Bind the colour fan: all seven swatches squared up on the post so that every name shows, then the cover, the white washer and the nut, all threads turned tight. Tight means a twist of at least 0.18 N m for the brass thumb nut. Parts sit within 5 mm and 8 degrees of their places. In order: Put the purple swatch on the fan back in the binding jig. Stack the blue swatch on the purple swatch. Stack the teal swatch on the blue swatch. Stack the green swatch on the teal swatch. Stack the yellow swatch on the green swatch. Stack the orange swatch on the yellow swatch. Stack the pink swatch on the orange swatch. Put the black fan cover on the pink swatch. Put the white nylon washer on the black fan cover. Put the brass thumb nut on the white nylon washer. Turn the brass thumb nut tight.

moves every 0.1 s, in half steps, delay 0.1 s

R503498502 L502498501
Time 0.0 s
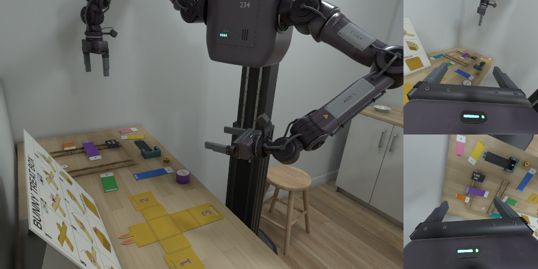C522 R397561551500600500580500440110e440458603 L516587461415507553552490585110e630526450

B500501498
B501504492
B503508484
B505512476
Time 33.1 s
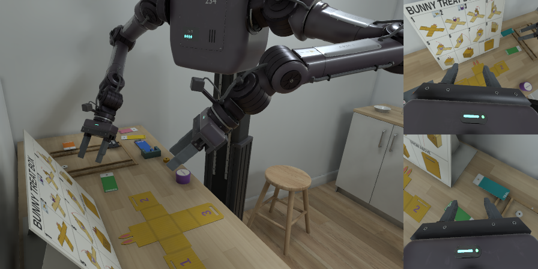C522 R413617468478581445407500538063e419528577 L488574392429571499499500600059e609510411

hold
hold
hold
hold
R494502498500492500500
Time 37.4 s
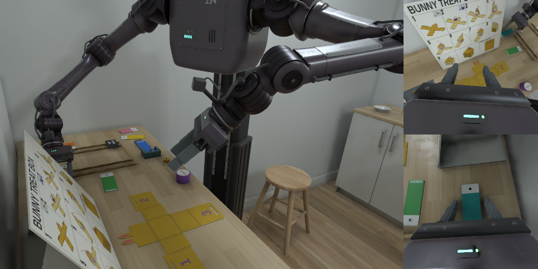C522 R391637457529580447412500452063e405539546 L488574392429571499498500600059e609510412

R502498501
hold
hold
hold
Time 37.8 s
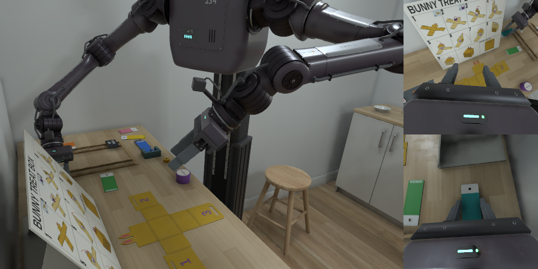C522 R391637457529580447412500452044e405539546 L488574392429571499498500600059e609510412

R502494501
R502472501
R501450503
R501442503
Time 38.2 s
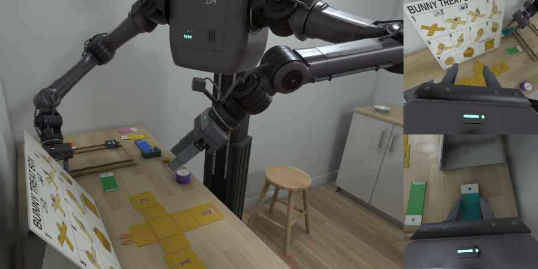C522 R391633456529580447412499452044e404537547 L488574392429571499498500600059e609510412

R503450502
R504470501
hold
hold
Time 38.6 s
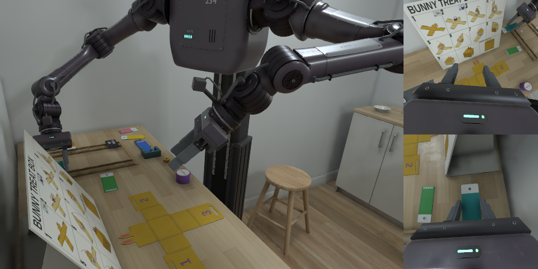C522 R391625457529580447412500452044e402532551 L488574392429571499498500600059e609510412

R500498500
hold
hold
B497502496
B487506486
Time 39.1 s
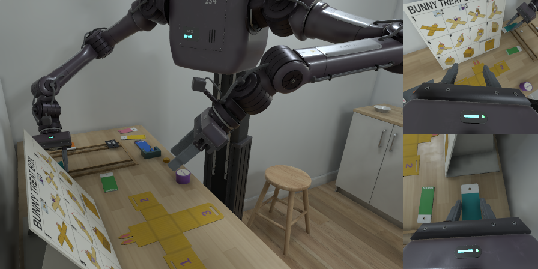C522 R391625457529580447412500452044e402532551 L488574392429571499498500600059e609510412

B473513471
B461519458
B453524449
B450526445
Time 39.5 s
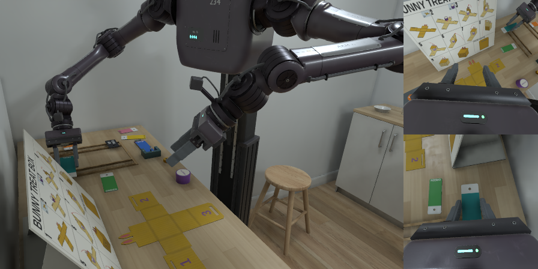C522 R396625472525580445409500459044e416532567 L488574400430571505506500600059e612509411

B450526445
B455523450
B464518460
B477512473
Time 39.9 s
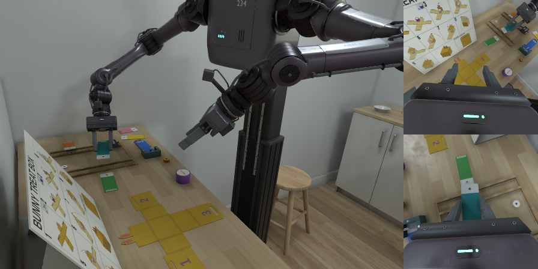C522 R416624505515579441403499474044e449532593 L494573419431571516523500597059e615510407

B490506487
hold
hold
hold
